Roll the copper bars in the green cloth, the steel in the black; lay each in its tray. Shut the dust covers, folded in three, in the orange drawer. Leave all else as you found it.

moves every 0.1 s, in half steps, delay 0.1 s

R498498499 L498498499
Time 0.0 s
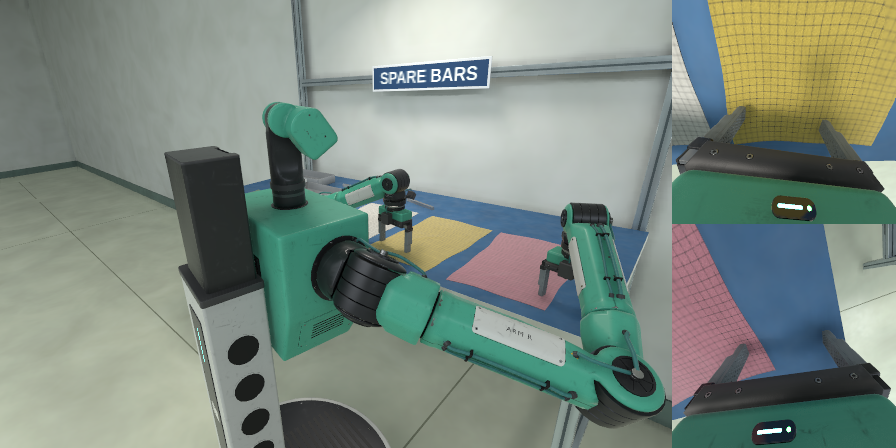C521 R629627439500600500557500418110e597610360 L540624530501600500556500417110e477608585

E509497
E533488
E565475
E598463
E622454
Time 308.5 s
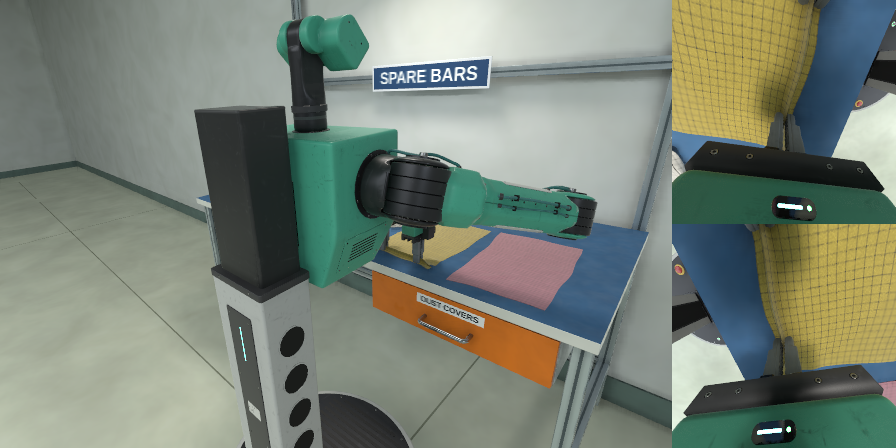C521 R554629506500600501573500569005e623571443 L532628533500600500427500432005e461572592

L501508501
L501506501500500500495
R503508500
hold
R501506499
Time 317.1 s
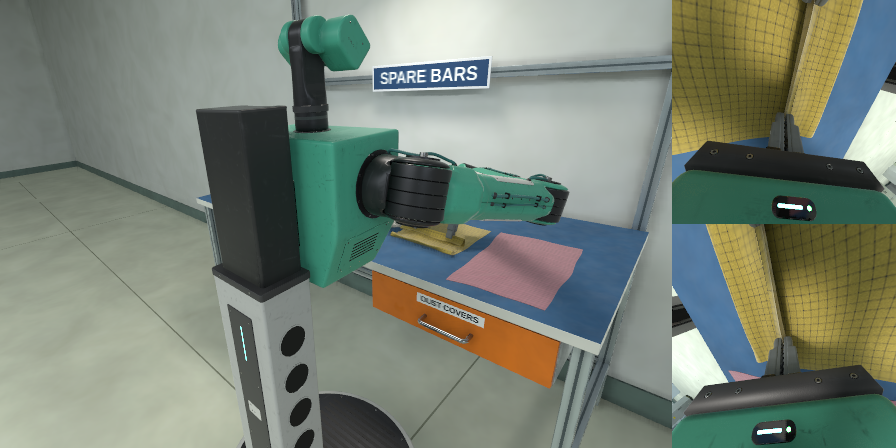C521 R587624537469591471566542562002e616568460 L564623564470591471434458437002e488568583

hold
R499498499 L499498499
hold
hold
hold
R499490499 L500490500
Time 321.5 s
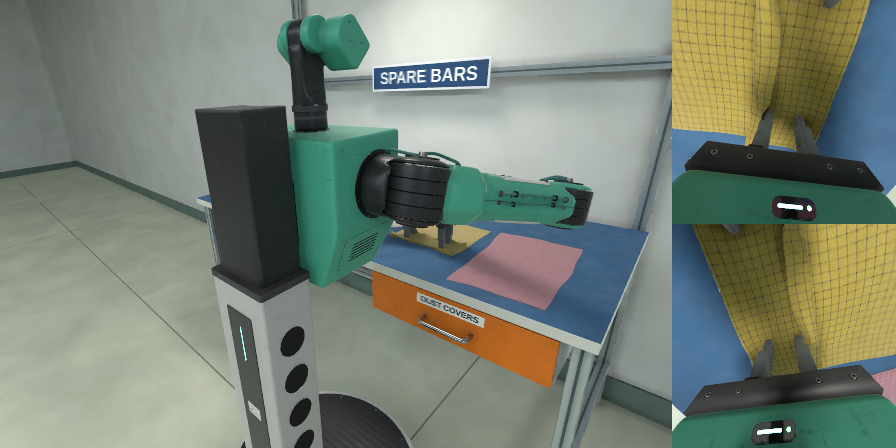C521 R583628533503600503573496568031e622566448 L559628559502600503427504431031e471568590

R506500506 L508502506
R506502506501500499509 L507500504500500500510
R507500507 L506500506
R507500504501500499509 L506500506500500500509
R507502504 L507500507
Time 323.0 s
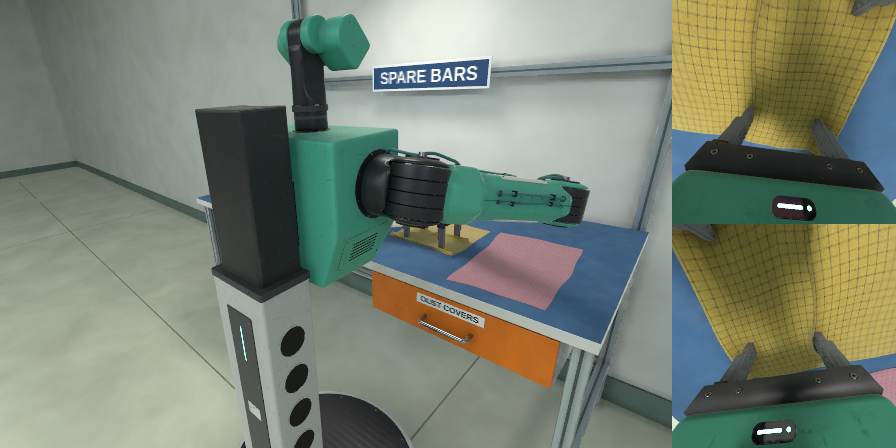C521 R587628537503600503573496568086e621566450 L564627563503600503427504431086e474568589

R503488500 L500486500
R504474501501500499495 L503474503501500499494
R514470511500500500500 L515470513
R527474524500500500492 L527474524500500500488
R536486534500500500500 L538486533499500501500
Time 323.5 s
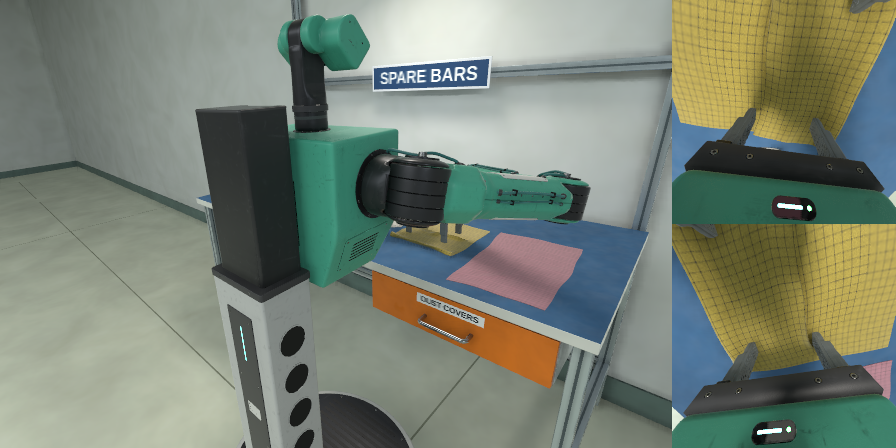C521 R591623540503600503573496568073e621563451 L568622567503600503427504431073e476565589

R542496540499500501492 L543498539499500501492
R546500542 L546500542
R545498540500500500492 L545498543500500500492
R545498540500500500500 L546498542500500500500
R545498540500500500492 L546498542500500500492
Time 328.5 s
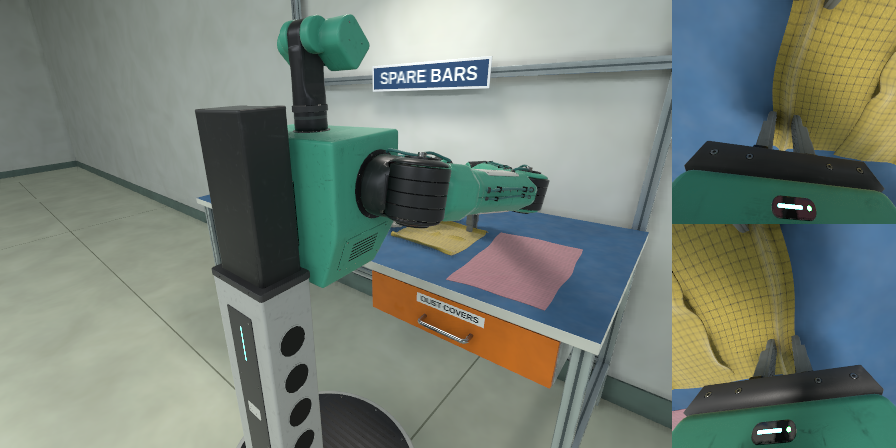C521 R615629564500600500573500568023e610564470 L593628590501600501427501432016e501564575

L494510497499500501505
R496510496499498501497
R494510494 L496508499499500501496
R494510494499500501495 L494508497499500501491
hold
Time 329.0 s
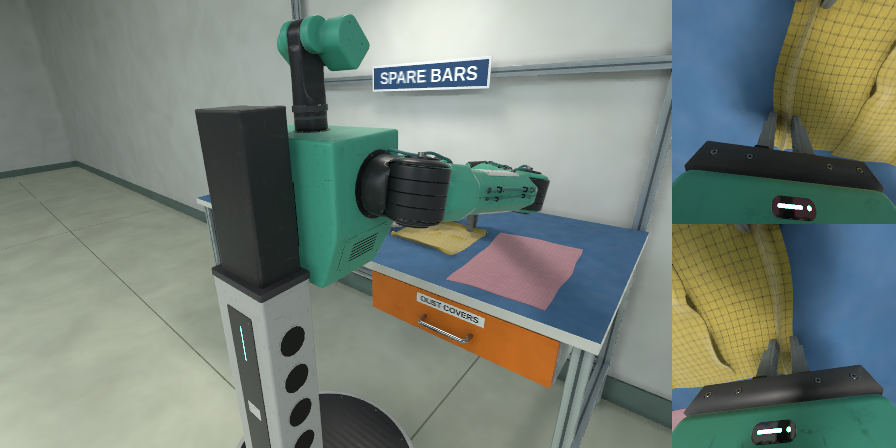C521 R615629563500600500573500569013e610564470 L592628590501600500427501432013e500565576

R494510494499500501496 L494510494499500501497
L494508494
R496510496500500500497 L493508496499500501497
R496510496
R497510494 L497510497
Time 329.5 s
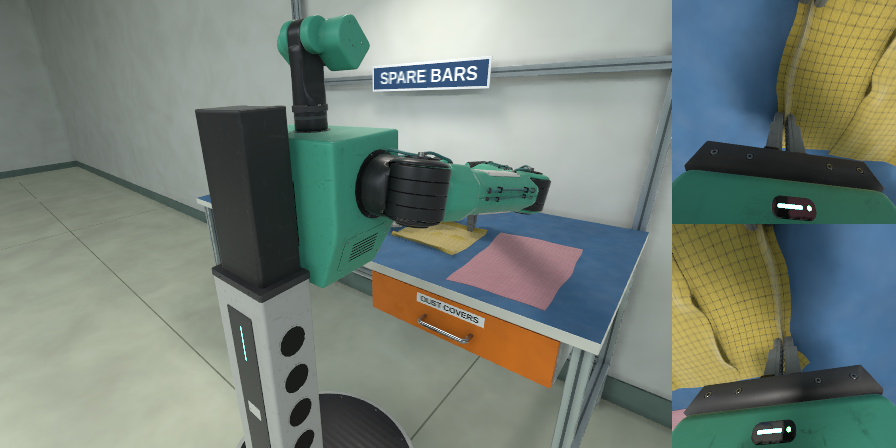C521 R614629563500600501573499569003e611564469 L592628589500600500427500431005e500565576

R497510494499500501500
L497508497
hold
hold
hold
hold
hold
hold
hold
hold
L497510497
hold
L497508497
hold
hold
hold
hold
hold
hold
hold
L497510497
hold
L497508497
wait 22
L497510497
hold
L497508497
hold
hold
hold
hold
hold
R496500496 L493500496501500501500
R493490493500500500500 L492490494503500500500
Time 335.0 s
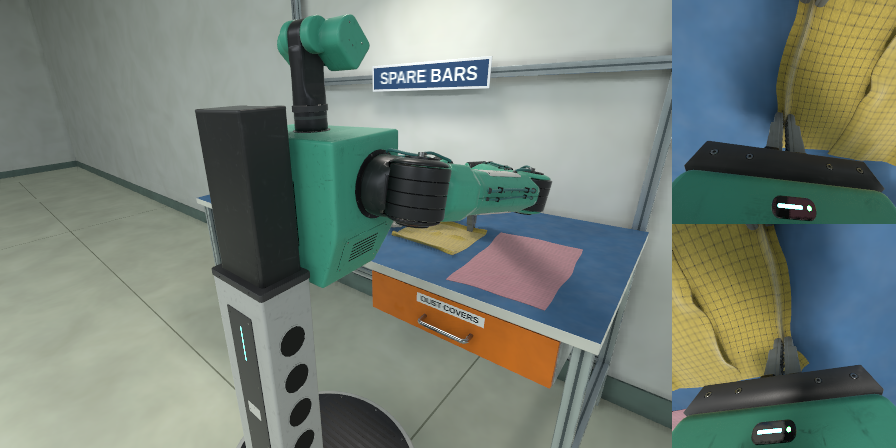C521 R614629562500600501573499569003e611564469 L592628589500600500427500431004e499565576

R492476491501500499500 L490476493503500497495
R489462489503500497500 L487462490501500496500
R486458486503500494500 L485458487504500496500
R483460483503500494500 L482462484504500496500
R479466481506500494500 L479466481504500496500
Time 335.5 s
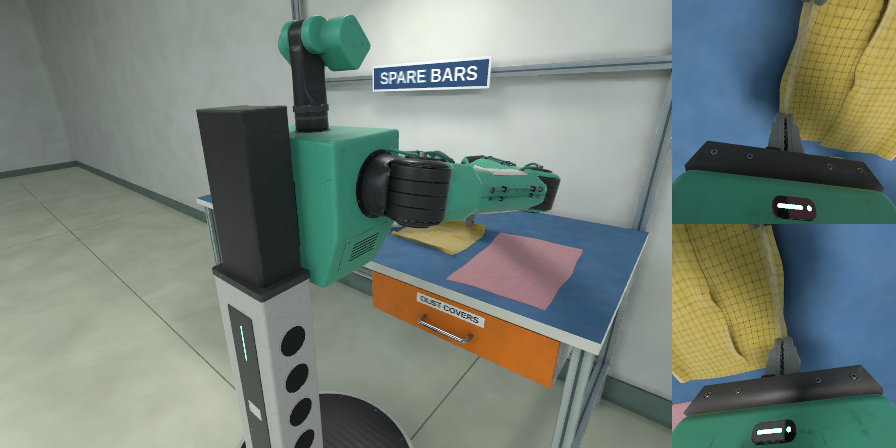C521 R611621560503600503573496569003e615561464 L589620587503600504427505432002e493562581

R476468478506500494500 L476468478506500494500
R475468477506500494500 L473470476506500494500
R473472476506500494500 L473472476506500494500
R471478473506500494500e513488479 L472478474506500492500
R469484471506500492500 L469486471506500492500
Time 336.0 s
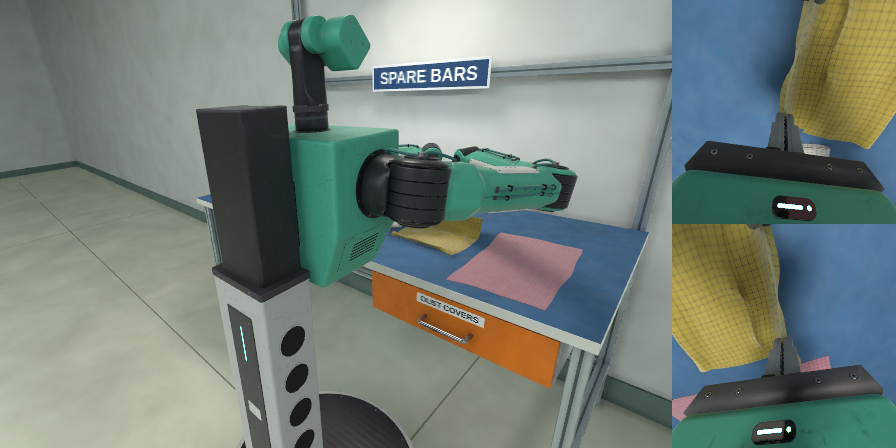C521 R605613554509599509572488568003e620558456 L582612580509599509428513432002e484560587

R468490470506500492500 L466490471506500494500e472498514
R468496470506500494500 L466494471506500494500e472494514
R469498471506500494500 L468498470507500493500e474502511
R469502471507500493500 L468502470507500493500e473508510
R469510471507500490500 L469510471507500493500
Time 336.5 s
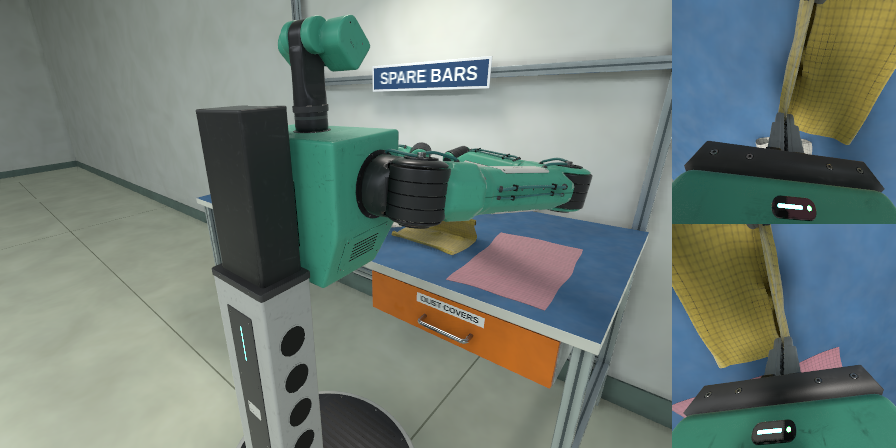C521 R597611546516598515571478567003e623557450 L574611572516597516429523433002e475560590

R469516471506500492500 L471516473507500493500
R471520473507500493500 L469520474509500492500
R473520476507500493500 L472520474509500492500
R473522476507500490500 L473522476509500492500
R473524476507500490500 L475524477507500490500
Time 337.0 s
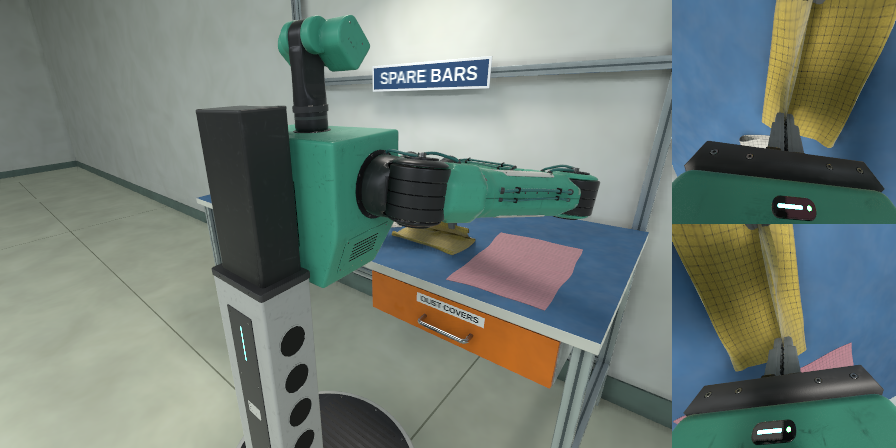C521 R589616539523595522569468565003e624561446 L566616565524594523431533435002e469564592

R476524478506500492500 L476524478506500492500
R482524481506500494500 L479524481506500494500
R485522484504500496500 L485522487506500494500
R489516489504500496500 L489516489504500496500
R494508494 L493508493
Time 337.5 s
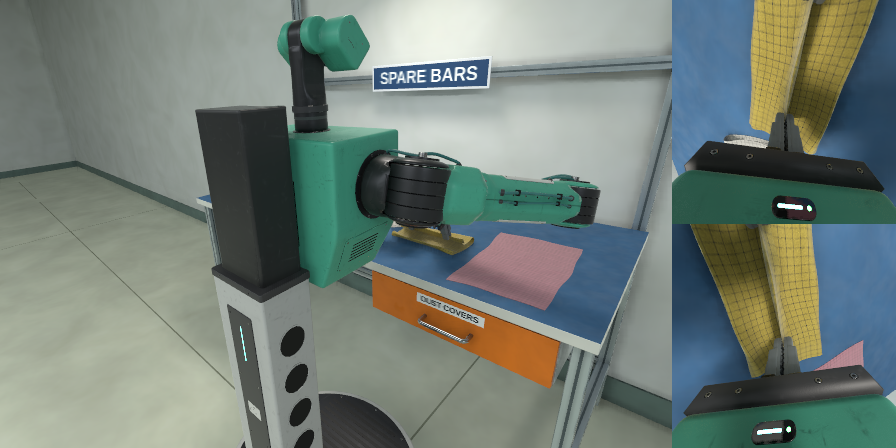C521 R584623534529592528567460563003e624566444 L561622560530591528434541437002e465568592

R497502497
hold
hold
R499498499500500500525 L499498499501500499526
hold
hold
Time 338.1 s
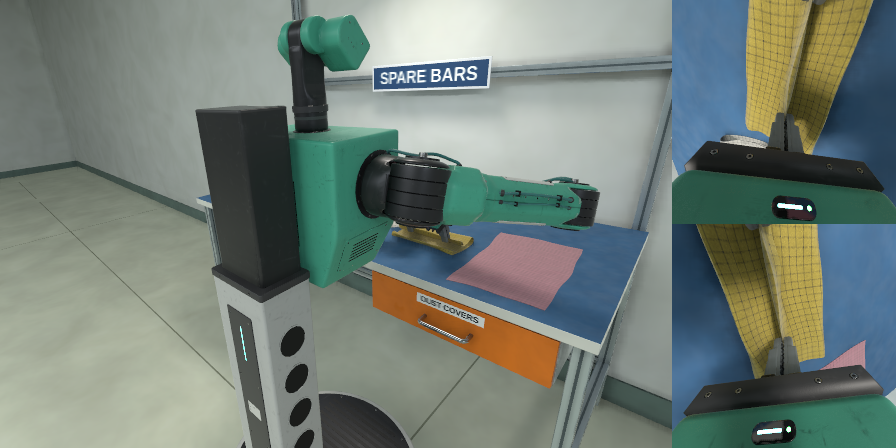C521 R583624533530591528566459563015e623566444 L561623560530591529434542437017e465569592

hold
hold
hold
R499492499 L499490499
R497484497 L499482499
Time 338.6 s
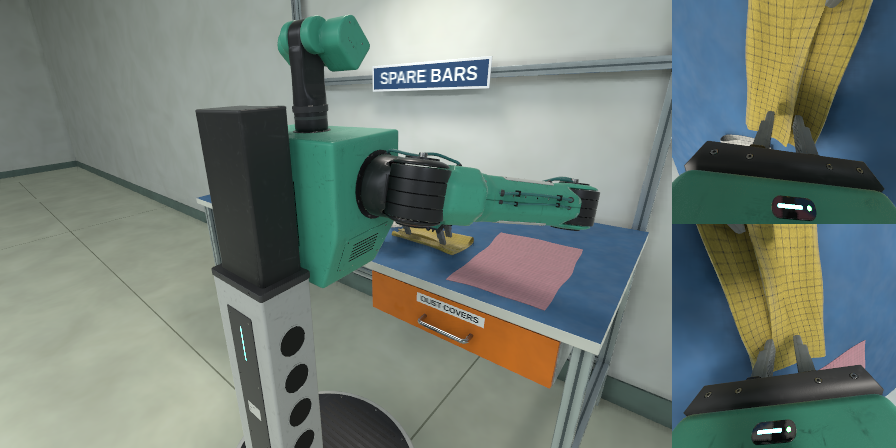C521 R583623533530591528566459563028e624566444 L561623560530591529434542438028e465568592

R497476497 L497476497
R497474497 L497476497499500501500
R501476501496500504500 L501478501496500507500
R506482506491500508492e501482507 L506484506491500511491
R508492509486500514500 L508492509486500514500
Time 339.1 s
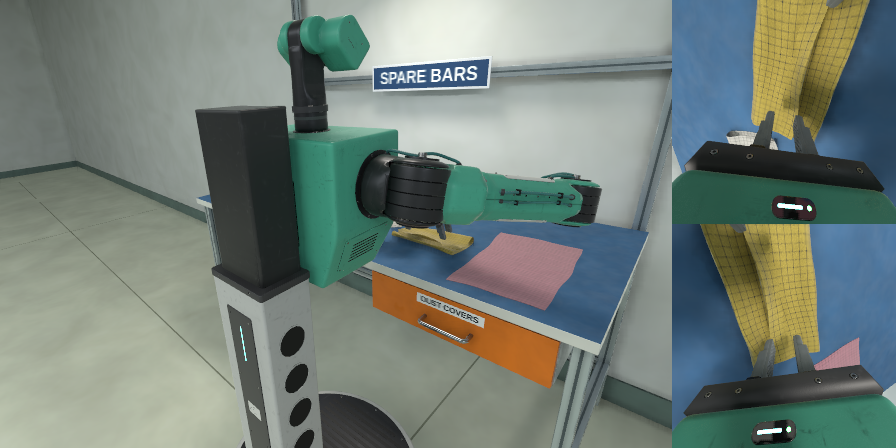C521 R583618534528592526567462563026e624562445 L561617560527592527433538437028e466565592

R511498509483500520494 L511498511481500518486
R514500511481500521500 L515500513481500521500
R514500514481500521496 L515500513481500521495e531490492
R513500513481500521500 L514500511481500521500
R513500510483500520500 L513498513481500521500
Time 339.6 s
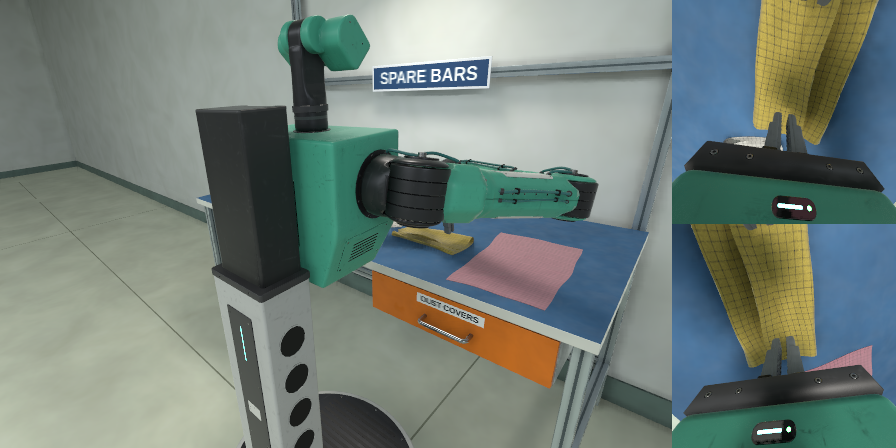C521 R587618537510599509572486568009e623561449 L565617564510599510428514432008e473563590

R511502509484500518500 L511500509481502518500
R510506507487502515500 L510506507486500514500
R506516506491502508500 L504516504493500510500
R501526501497500503503 L501526501497500503503
R499528499500500500503 L500528500500500500503
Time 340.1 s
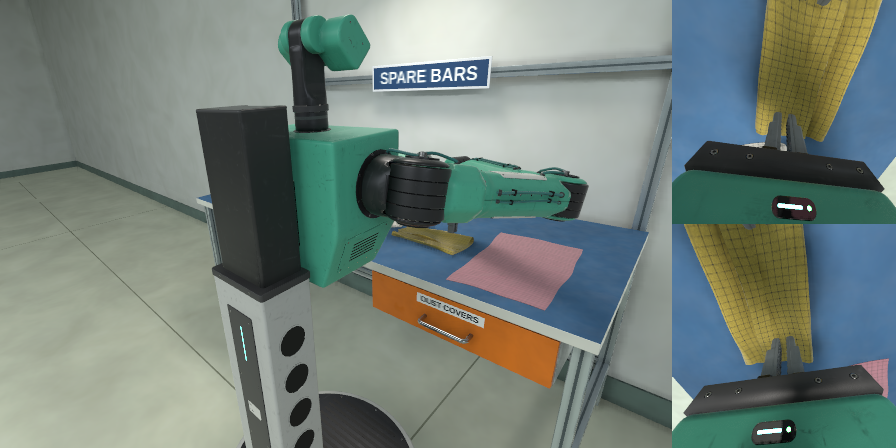C521 R590621540497600497573504568009e621564452 L567620566496600497427495432008e479565588

R499526499501500499495 L499526499501500499503
R499520499 L499522499501500499496
R500516497 L497516500
R499508499 L499506499
L499500499
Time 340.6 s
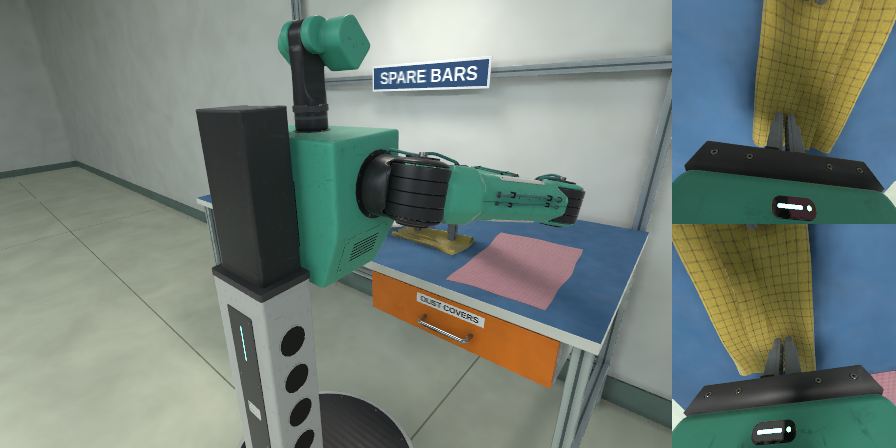C521 R590627539497600497573504568004e620567452 L567627567496600497427495432005e479568587

hold
hold
L499500499
R500500500
R499502499 L499502499
R499502499 L499502499
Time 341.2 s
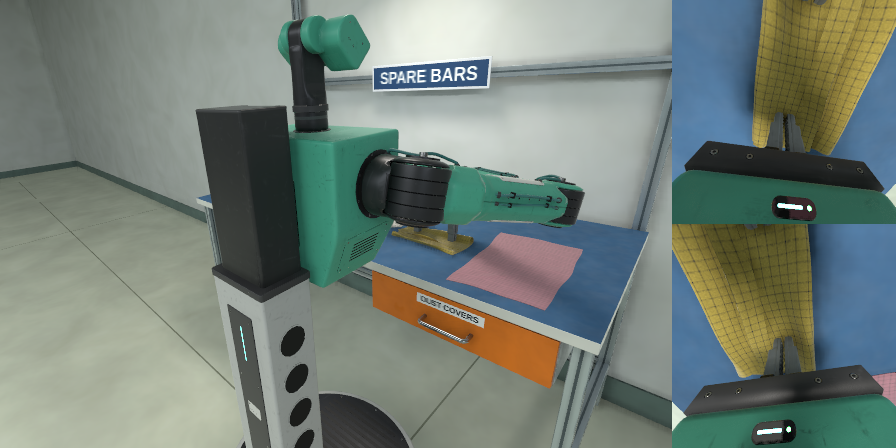C521 R590628540497600497573504568004e620567452 L567627566496600497427495432005e479568587

R499502499 L499502499
R499502499 L499502499
R497502497 L497502497
R494502494 L494502494
R493502493500500500508 L490502493500500500508
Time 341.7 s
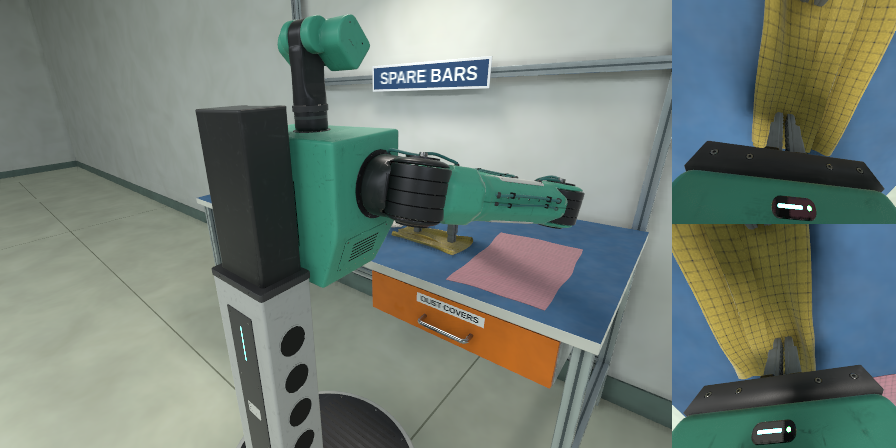C521 R589628539497600498573504568004e620567452 L567627566497600497427496432005e478568587

R492502491 L490502493
R492502491500500500510 L492502491499500501509
R492500491 L492502491
R493502493499500501508 L492502491500500500508
R492502491 L490502490
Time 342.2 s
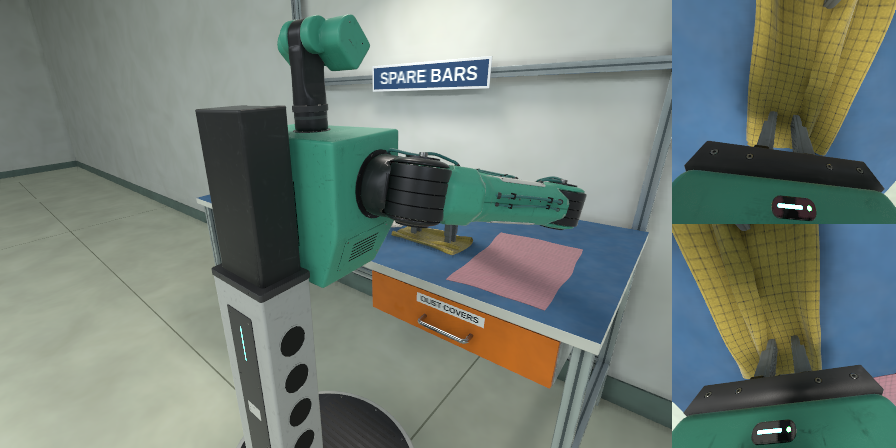C521 R588628537497600498573504568029e620568451 L565627564497600497427496432030e477569588

R492502491499500499508 L489502491499500501508
R492502491 L489502491
R492500491499500501509 L492502491499500501509
R492500491 L492502491
R493502493500500500508 L490502493500500500508
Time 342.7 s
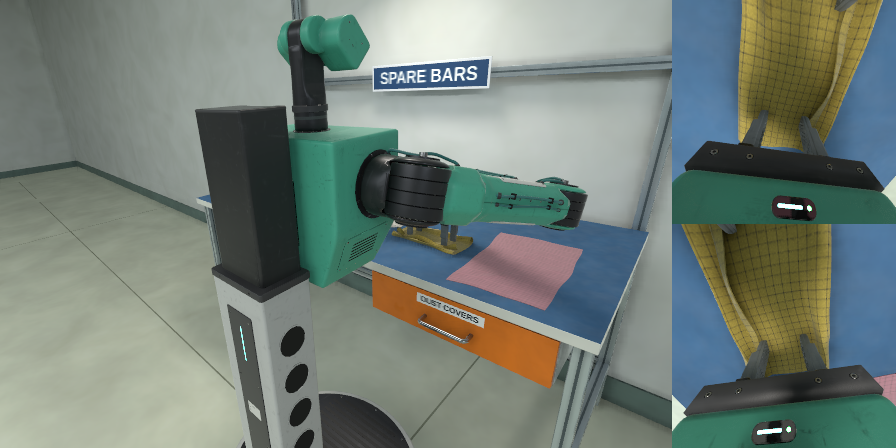C521 R586628536497600497573504568046e621568450 L563627563497600497427496432047e476569588

R492502491500500500500 L489502491
R492502491499500501509 L490502493499500501508
R492500491 L492502491
R492502491499500501508 L492502491499500501509
R492502491 L490502490
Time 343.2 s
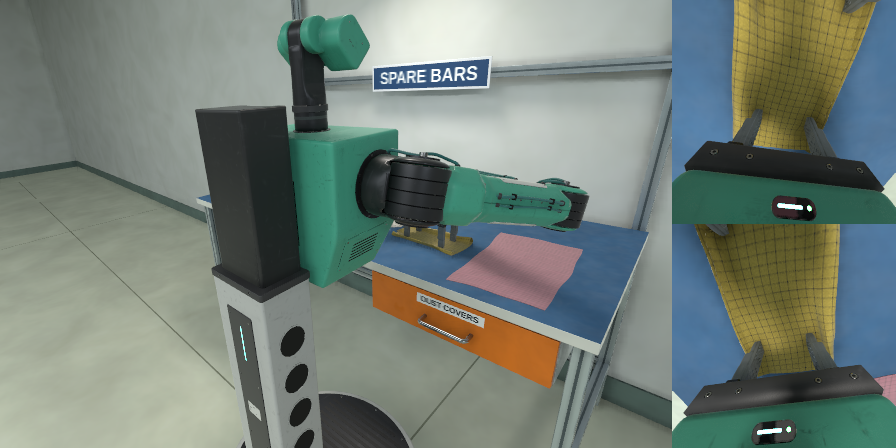C521 R584628534497600497573504568071e621568449 L561627561497600497427496432072e474569589

R493502493500500500509 L493502493500500503508
hold
R497502497 L497502497
hold
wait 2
R499486499 L496488499
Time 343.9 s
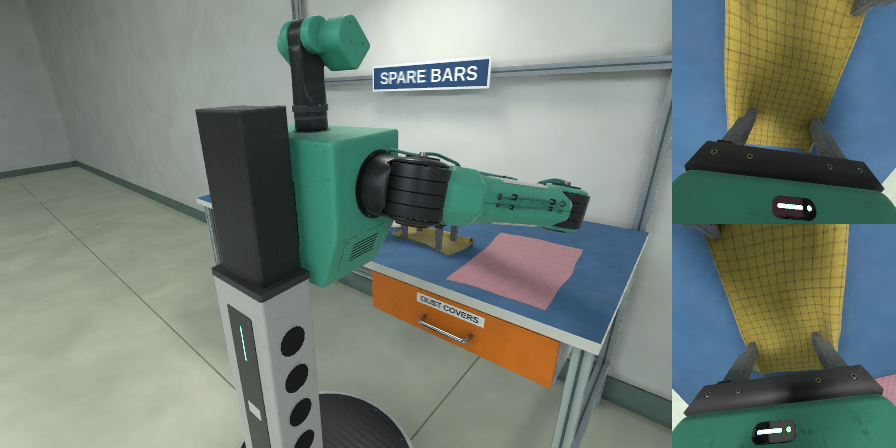C521 R583628533498600498573503568080e621568449 L561627560497600498427496431080e474569589

R499470496 L496472499
R497458489 L487458496500500500500
R496454476500500500489 L477452491500500500489
R492462457500498500500 L459462487501498499500
R492476443501496499481 L441478482500498497489
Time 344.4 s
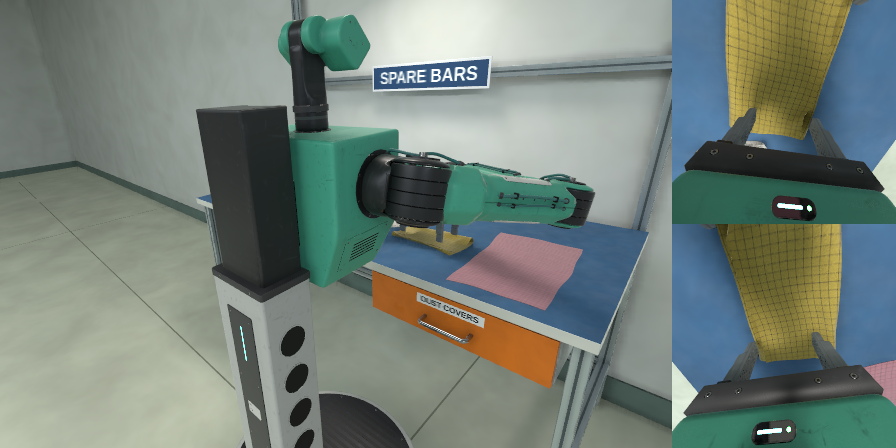C521 R583619530497600498573504569070e624564445 L557618559497600498427496431069e470566591

R492482438501496499500 L434486481500498497500
R491484436500496500492 L437486481501496499492
R492484435500498500500 L437486481
R492484435501498499489 L434486481500498500489
R492484438501496499500 L437486481501496499500e453492509
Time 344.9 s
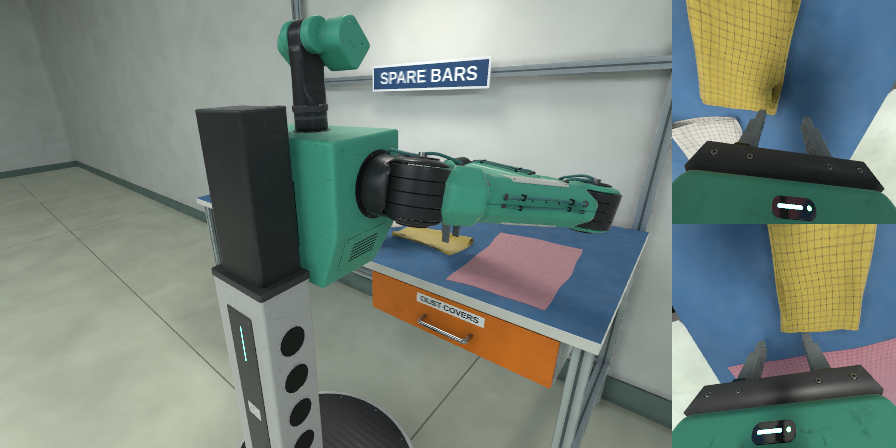C521 R581614512499600499571502571043e628563430 L540614554499600499429498429043e455565594

R492486443 L444488482e460490508
R493490456499498499500e506488469 L456490487500498500500
R495492469 L468492490
R497494483 L482496496
R499498493 L493498499
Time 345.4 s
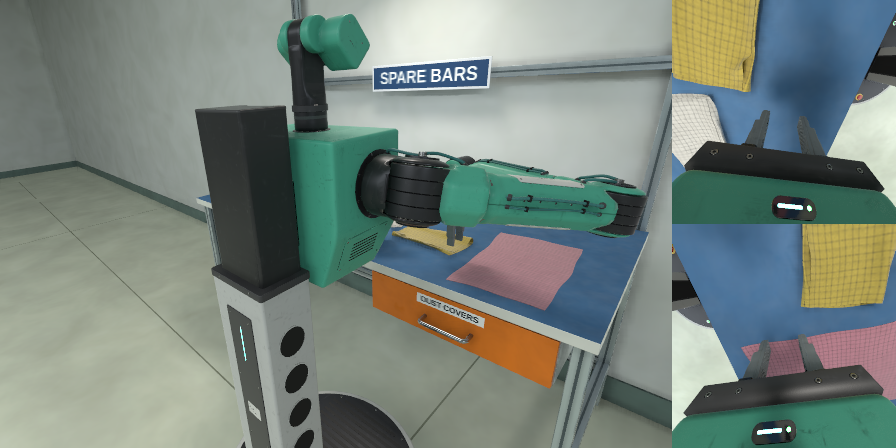C521 R580611500500600500569500572042e630560421 L527612550500600499431500428042e447563596

hold
hold
B500499500
B500493500
B500483500
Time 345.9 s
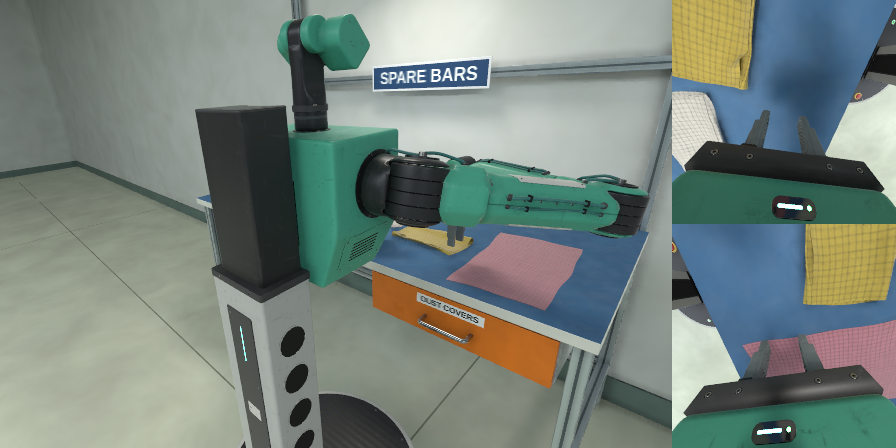C521 R580611499500600499569501572042e630560420 L528612550500600499431499428042e448563595

B499471500
B499460500
B499450500
B499443500
B499439500
